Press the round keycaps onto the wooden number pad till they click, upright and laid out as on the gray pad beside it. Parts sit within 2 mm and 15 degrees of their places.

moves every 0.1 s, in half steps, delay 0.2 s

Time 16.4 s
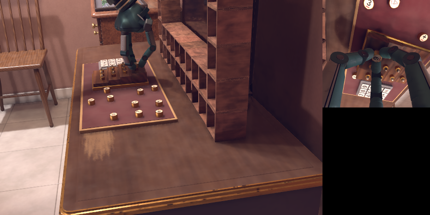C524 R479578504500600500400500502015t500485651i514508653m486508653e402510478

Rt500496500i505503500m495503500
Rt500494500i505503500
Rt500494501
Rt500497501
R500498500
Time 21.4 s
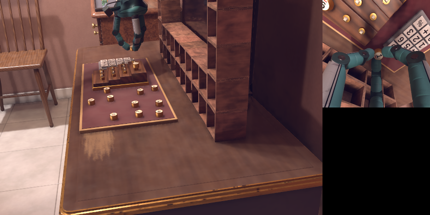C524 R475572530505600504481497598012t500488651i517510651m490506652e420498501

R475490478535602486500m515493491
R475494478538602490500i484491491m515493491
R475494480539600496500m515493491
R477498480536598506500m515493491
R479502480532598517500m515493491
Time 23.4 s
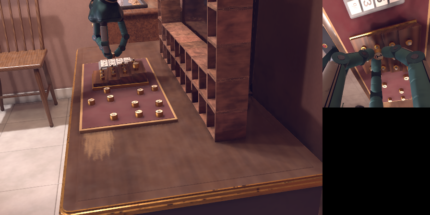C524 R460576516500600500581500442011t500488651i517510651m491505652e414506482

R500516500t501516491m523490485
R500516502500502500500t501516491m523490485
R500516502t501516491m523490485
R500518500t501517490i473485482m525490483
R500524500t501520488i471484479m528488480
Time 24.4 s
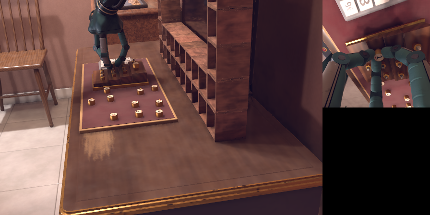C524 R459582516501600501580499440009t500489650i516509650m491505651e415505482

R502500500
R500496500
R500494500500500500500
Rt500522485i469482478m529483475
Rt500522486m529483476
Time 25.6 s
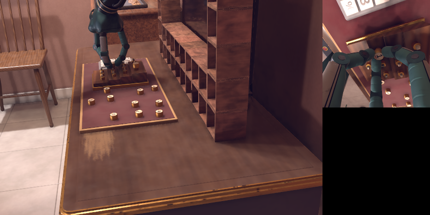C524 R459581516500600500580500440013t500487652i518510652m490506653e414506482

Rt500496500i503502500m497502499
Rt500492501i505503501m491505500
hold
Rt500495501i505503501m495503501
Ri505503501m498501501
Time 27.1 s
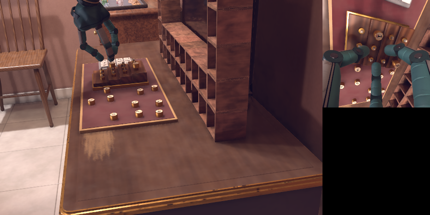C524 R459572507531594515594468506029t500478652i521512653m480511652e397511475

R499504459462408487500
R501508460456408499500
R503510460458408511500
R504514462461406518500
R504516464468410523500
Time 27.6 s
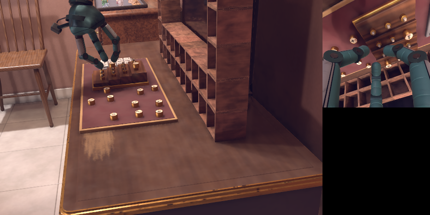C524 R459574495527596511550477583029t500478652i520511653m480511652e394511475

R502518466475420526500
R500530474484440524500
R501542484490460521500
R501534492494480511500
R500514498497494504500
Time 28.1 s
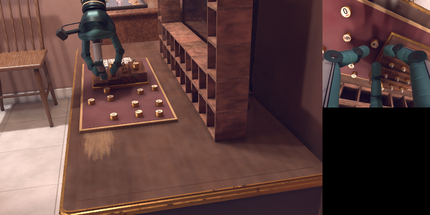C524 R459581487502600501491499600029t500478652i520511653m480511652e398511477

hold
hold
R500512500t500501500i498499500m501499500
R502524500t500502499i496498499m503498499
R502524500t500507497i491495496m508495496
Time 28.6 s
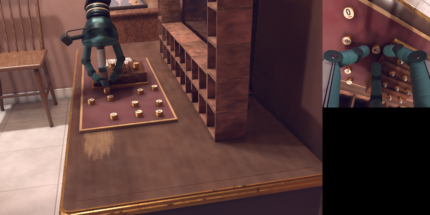C524 R459583487500600500488500599029t500478652i520511652m480511652e399510477

R502520500t500502500i498499499m502499499
R500516500t500504499i495497498m506497498
R498512500t500497501i502501501m498501501
Rt500502499i496498499m503498499
R500502500m503498499
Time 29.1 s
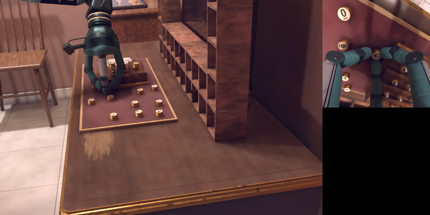C524 R460589487500600500488500599016t500482651i514508650m486508650e401510478

Rt500504499i495497498m505497498
R502498500t500504499i495497498m505497498
R500488500t500505498i493496497m506497497
R500474500t500506498i492495497m507496497
R498464500t500507497i491495496m509495496
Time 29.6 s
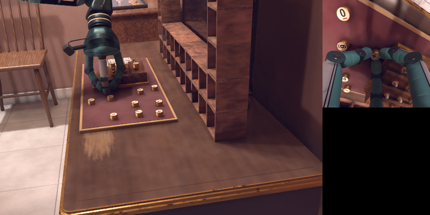C524 R460588487500600500488500599014t500483651i512507650m487507650e401510478

R498460500500496500500t500508497i491495495
R497460506500486500500t500509496i490494494m510494494
R498462514500468500500i489493493m511493494
R493474527500438500500t500509495m512493493
R488486536500412500500t500505498i493496496m507496496
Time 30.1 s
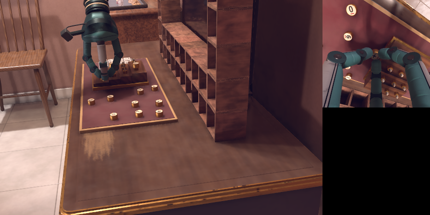C524 R459578489500600500477500597000t500490648i506503647m493504647e397511476

R487492542500398500500t500493505i506504505m493504505
R486492544500396500500t500496505i504502505m496502505
R487494542500396500500t500498503i502501504
R487498540500398500500t500503501i498499502m501499502
R490500533502418500500t500505500i496498500m503498500
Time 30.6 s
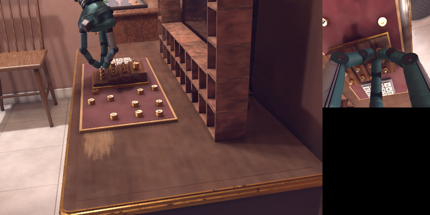C524 R456575498500600500414500551008t500486652i510506652m489506652e387512472

R497500518502458500500t500505500i495497500m504498500
R499500504t500505500m505497500
Rt500505500
R500500498500502500500t500503499i498499498m503499499
R499500494500514500500t500498499i502501499m498501499
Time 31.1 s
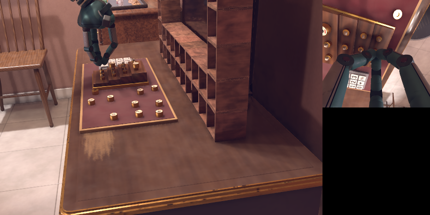C524 R455575504500600500400500507000t500492654i507504654m492504654e382512469

R498502488500530500500t500490499i508505499m492505499
R496502477500558500500t500486499i512507499m488507499
R493504466500580500500
R494506461500590500500
R495508459500592500500
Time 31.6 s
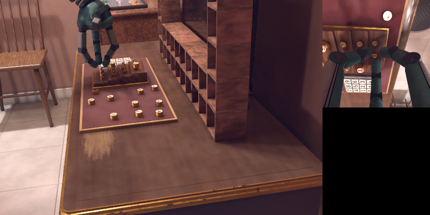C524 R454575499500600500410500544023t500479652i517510652m483510652e384512470

R494510461500590500500
R494512463498588500500
R495514467498582502500
R495516471500570502500
R497522479500550500500
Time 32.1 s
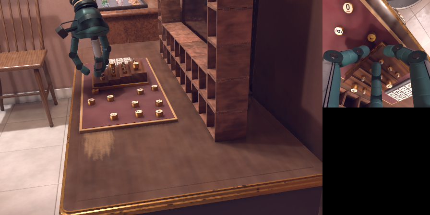C524 R452578489500600500472500596028t500478652i519511652m480511652e390512473

R498524486498530500500
R499516494500514500500
R500506500500504500500
R500500502
hold
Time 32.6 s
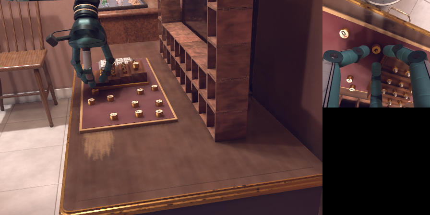C524 R452583485500600500498500600029t500478652i519511652m480511652e393511475

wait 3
R502500500
hold
hold
R500502500
R500512500
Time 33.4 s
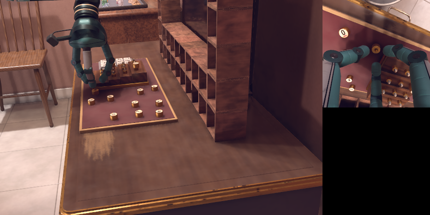C524 R452583485500600500497500600029t500478652i519511652m480511652e394511475

R500524500
R500526500
R500522500
R502516500
R500510500
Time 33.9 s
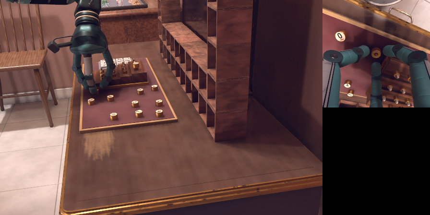C524 R452588485500600500497500600029t500478652i519511652m480511652e395511475

hold
hold
Rt500502500i498499500m502499500
R500500500t500505500i496498500m504498500
hold
Rt500505500i496498500m504498500
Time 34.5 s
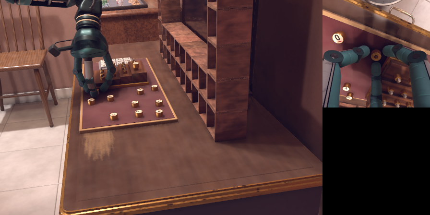C524 R452589485500600500497500600025t500480652i518510652m482511652e395511476

Rt500505500i496498500m504498500
Rt500504500i496498500m504498500
Rt500505500i496497500m504497500
Rt500503499i496497498m504498498
Rt500507496i490494494m510494494
Rt500512493i484491490m516491490
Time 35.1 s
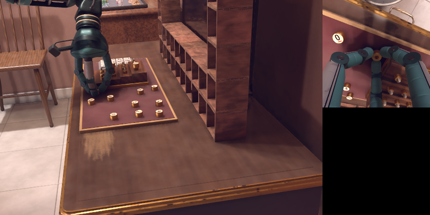C524 R452589485500600500497500600014t500486653i514508653m486508653e395511476

R500496500t500512493i484491490m516491490
R500476500
R500458498
R500464486
R503484468500498500500
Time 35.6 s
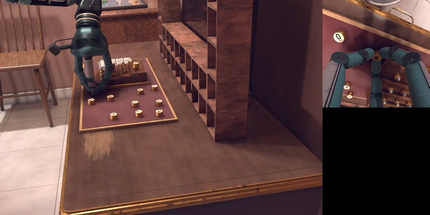C524 R452586485500600500497500600012t500487652i513507652m487508652e394511475

R507496436500494502500
R511498411500492502500
R511500398500490500500
R512502394498490498500
R512504394498490498500
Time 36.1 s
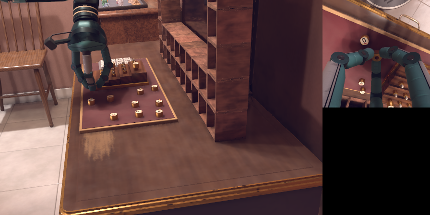C524 R454582473499600500494500600012t500487652i513507652m487508652e391512472

R511506398498492500500
R510508406498492500500
R510510417498492500500
R508514440
R506516464498496498500
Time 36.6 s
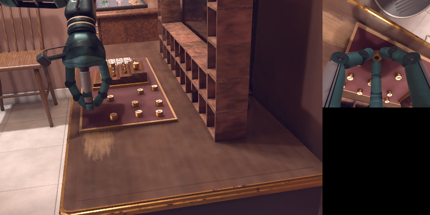C524 R457583446499600501486499599012t500487652i513507652m487508652e390512470

R503518484
R501518496
R500514500
R500510500t500508496i488493493m512493493
Rt500503499i496498498m504498498
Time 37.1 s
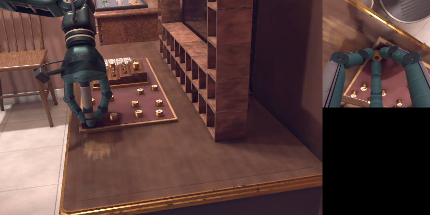C524 R458588437500600500482500598012t500487652i513507652m487508652e393511469

Rt500499500i501500500m499500500
Rt500499500
Rt500498500i501501500m499501500
Rt500498500i502501500m498501500
Rt500494500i505503500m495503500
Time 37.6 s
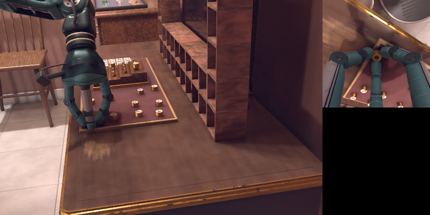C524 R458589437500600500482500598016t500485652i515508653m485509652e393511469

Rt500494500
hold
Rt500498500
R500498500
R500484500
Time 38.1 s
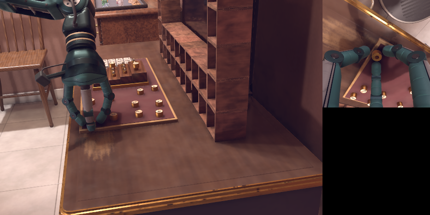C524 R458589437500600500482500598028t500478652i519511653m480511652e393511469

R499470506
R495474532
R491486555
R493496543
hold
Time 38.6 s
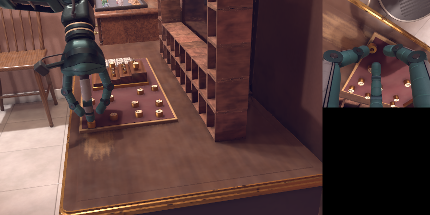C524 R457584443500600500482500598029t500478652i520511653m480511653e390512470

hold
Rt500502500i497498500m503499500
Rt500504500i495497500m504497500
Rt500504500
Rt500504500i495497500m505497500
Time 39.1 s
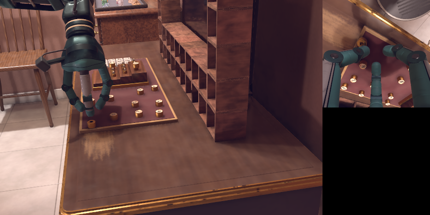C524 R457584445500600500482500598024t500480652i517510653m482510653e389512470

Rt500504500i495497500m505497500
Rt500504501i495497500m505497500
Rt500504501i495497500m505497500
Rt500505500i495497500m505497500
Rt500506500i495497500m505497500
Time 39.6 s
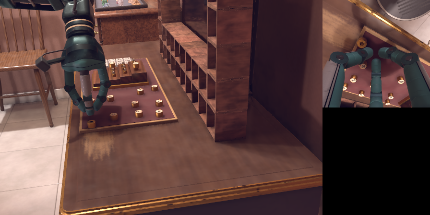C524 R457584445500600500482500598009t500486653i510506653m489506653e389512470

Rt500506499i495497499m505497499
Rt500506499m505497499
Rt500503498i495497497m505497497
Rt500504498i493496497m506496497
Rt500504498
Ri493496497
R500502500i493496496
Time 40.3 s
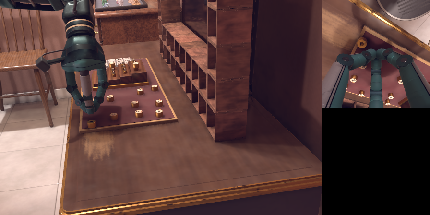C524 R457584445500600500482500598000t500492653i506504654m493504653e389512470

R500514502
R500526502
R500524500
R500514498i494497496
R501506492
R502502486
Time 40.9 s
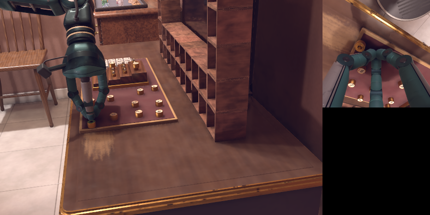C524 R457588445500600500482500598000t500492653i506504654m493504653e391512470

R500500486
R502500486
R502500486
R502500486m505497497
R503500484
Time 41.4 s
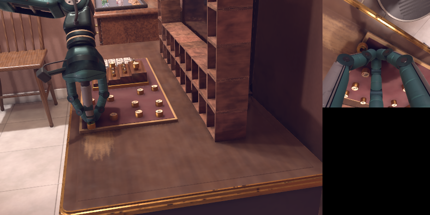C524 R457589442500600500482500598000t500492653i506504653m493504653e392512469

R503500482
R503500480
R504500478
R504500476
R504500474i495497497
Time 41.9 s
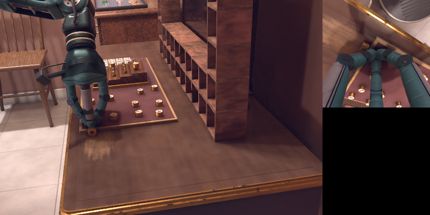C524 R458589437500600500482500598000t500492653i506504653m493504653e394511468

R504500474
R504500474
R504500474500500502500
R504500476
R504500478
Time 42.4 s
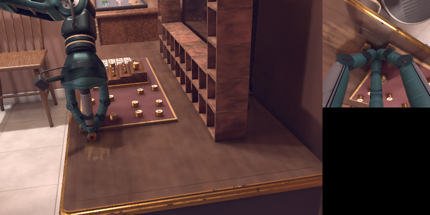C524 R459589430500600500482500598000t500492653i507504653m493504653e397511467

R503498482m504497497
R501488492
R499478504
R499472506
R497474504
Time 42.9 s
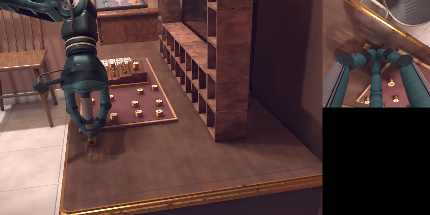C524 R460587426500600500482500598000t500492653i507504653m493504653e398511466

R500484502
R500494500
hold
hold
R500514510500506500500
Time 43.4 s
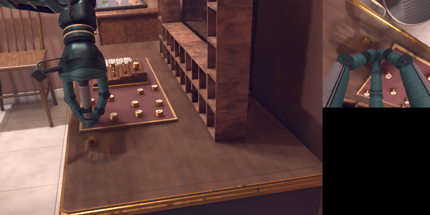C524 R460583427500600500482500598000t500492653i507504653m493504653e396511466

R499526518500510500500
R500532514
R499530504
R500524500500502498500
R500514500
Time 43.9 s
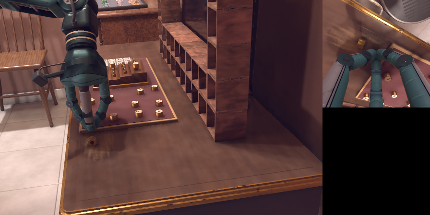C524 R460587429499600500487500599000t500492653i507504653m493504653e397511466

R501504496500500500500
R499498492
R500496490
R502496488
R504496488
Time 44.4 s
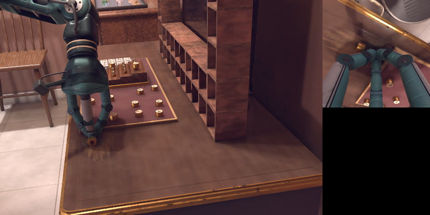C524 R460591428500600500487500599000t500492653i507504653m493504653e399511466

R502496490
R502496490
R502496490
R502496490
R502496490
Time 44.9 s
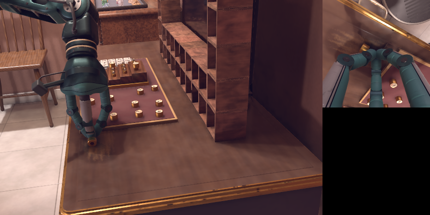C524 R460590425500600500487500599000t500492653i507504653m493504653e400510465

R502496490
R500494490t500503498i495497497m504498497
R500488490t500499499i500500498m500500498
R500482488t500490499i509505499m491505499
R502480478t500486500i514508500m486508500
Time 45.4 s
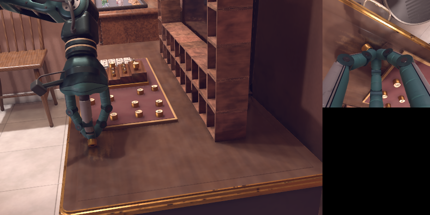C524 R461588423500600500487500599000t500492653i506504653m493504653e400510464

R503484470t500487501i513508501
R504490478m493504501
Rt500498500i503502500
hold
hold
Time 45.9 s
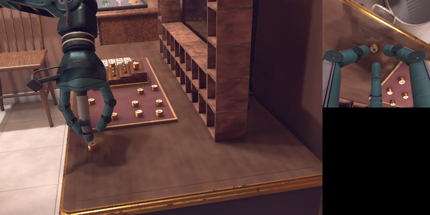C524 R461584417500600500487500599030t500476653i521512653m480512652e401510463

hold
R500498500500514500500i499500500
R500496498500534500500m501500500
R500496498500564500500
R500498498500590500500
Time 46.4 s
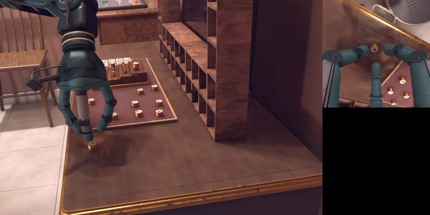C524 R461584417500600500495500600030t500477652i521512653m480512652e403509462

R502498498500602500500
R502500498500604500500
R500502498500596502500
R501504496500584502500
R500504498500560500500
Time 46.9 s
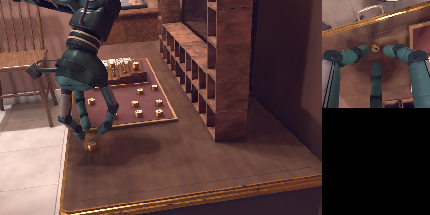C524 R461584417501600500571500571029t500477652i520512652m480511652e418503455

R500506498502538500500
R500504500502518500500
hold
hold
hold
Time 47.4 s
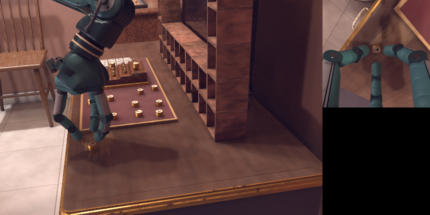C524 R461585417500600500593500537029t500477652i520512652m480511652e425499450

R500514500500502500500
R500528500
R500530500500502500500
R500522500
R500514500
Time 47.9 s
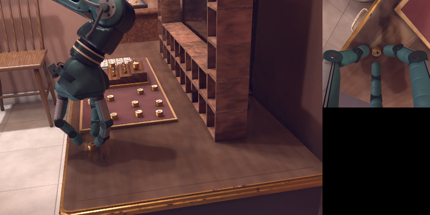C524 R461589417500600500593500536029t500477652i520512652m480511652e428497448

R500508500t500503500i498499500m502499500
Rt500505500i496497500m504498500
Rt500505500m504498500
Rt500505500i495497500m504498500
Rt500505500i495497500m504498500
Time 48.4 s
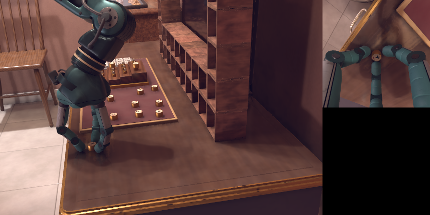C524 R461591417500600500594500535022t500481652i517510653m483510652e431495447

Rt500505500i495497500m504497500
Rt500503500i498499500m505497500
Rt500504498i494496497m506497497
Rt500509495i488493493m512493493
Rt500511494i485491491m514492491
R500498500t500509495i488493493m511494493
R500484500
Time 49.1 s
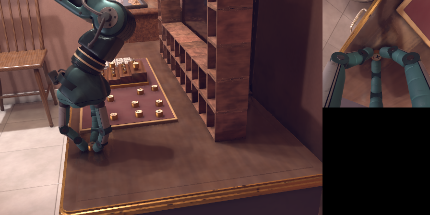C524 R461591417500600500594500535013t500486652i513507653m487508653e431495447

R500468502t500508496m510494494
R497464516497506495500
R496470536495510491500t500509496i488493493m512493494
R493474566492518485500t500511495i487492492m513492493
R491474590492526476500t500512494i485491491m515491491
